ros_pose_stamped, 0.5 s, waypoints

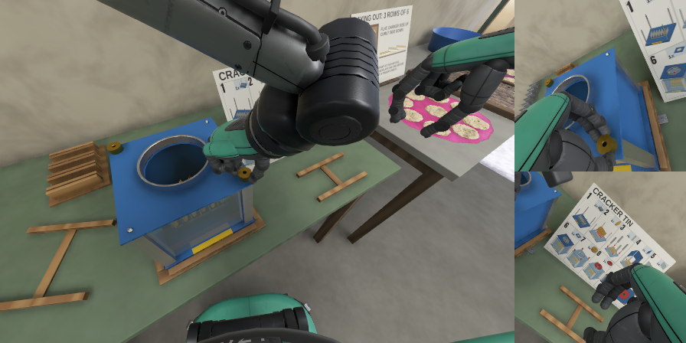R 363 -291 301, 0 0 -100, 88 48 0, 31, tips 15 24 124, 23 70 125, 7 70 125, -10 40 66, -22 39 59. L 354 -16 218, 0 1 -100, -71 -70 -1, 19, tips 15 -28 124, 23 -63 125, 7 -62 125, -10 -43 56, -22 -42 51. Base. Head -7 42. Camera 152 -10 474, 62 -9 -78, -12 -99 2
right_pose: {position: {x: 0.3634, y: -0.2907, z: 0.3006}, orientation: {x: -0.510, y: -0.860, z: -0.002, w: 0.001}}
right_gripper: {position: 0.0307}
right_thumb: {thumb_x: 0.0151, thumb_y: 0.0243, thumb_z: 0.1244}
right_index: {index_x: 0.0235, index_y: 0.0700, index_z: 0.1251}
right_middle: {middle_x: 0.0065, middle_y: 0.0699, middle_z: 0.1253}
right_ring: {ring_x: -0.0099, ring_y: 0.0399, ring_z: 0.0659}
right_little: {little_x: -0.0218, little_y: 0.0388, little_z: 0.0591}
left_pose: {position: {x: 0.3545, y: -0.0164, z: 0.2181}, orientation: {x: -0.922, y: 0.386, z: 0.000, w: 0.005}}
left_gripper: {position: 0.0194}
left_thumb: {thumb_x: 0.0155, thumb_y: -0.0285, thumb_z: 0.1240}
left_index: {index_x: 0.0235, index_y: -0.0632, index_z: 0.1254}
left_middle: {middle_x: 0.0068, middle_y: -0.0625, middle_z: 0.1253}
left_ring: {ring_x: -0.0100, ring_y: -0.0433, ring_z: 0.0557}
left_little: {little_x: -0.0220, little_y: -0.0421, little_z: 0.0508}
base: {forward: 0.0000, left: 0.0000, turn_left: 0.000}
head: {pan: -0.122, tilt: 0.737}

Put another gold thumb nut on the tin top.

right_pose: {position: {x: 0.3634, y: -0.2904, z: 0.3007}, orientation: {x: -0.510, y: -0.860, z: -0.002, w: 0.001}}
right_thumb: {thumb_x: 0.0152, thumb_y: 0.0242, thumb_z: 0.1244}
right_ring: {ring_x: -0.0099, ring_y: 0.0399, ring_z: 0.0661}
right_little: {little_x: -0.0213, little_y: 0.0389, little_z: 0.0586}
left_pose: {position: {x: 0.3547, y: -0.0161, z: 0.2141}, orientation: {x: -0.840, y: 0.543, z: 0.000, w: 0.006}}
left_gripper: {position: 0.0046}
left_thumb: {thumb_x: 0.0162, thumb_y: -0.0373, thumb_z: 0.1218}
left_index: {index_x: 0.0227, index_y: -0.0583, index_z: 0.1241}
left_middle: {middle_x: 0.0065, middle_y: -0.0578, middle_z: 0.1235}
left_ring: {ring_x: -0.0102, ring_y: -0.0435, ring_z: 0.0556}
left_little: {little_x: -0.0216, little_y: -0.0421, little_z: 0.0507}
base: {forward: -0.0002, left: 0.0001, turn_left: 0.000}
head: {pan: -0.122, tilt: 0.735}
